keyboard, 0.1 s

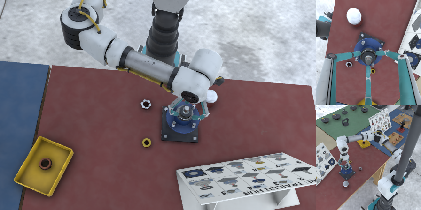R 185 979 424, 0 100 0, -17 0 -99, 55, tips 0 -34 199, 29 17 199, -30 17 199. Base. Camera 1116, 8 91 41, 100 -9 0

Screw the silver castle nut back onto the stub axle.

> r6 thumb 0 -1 1
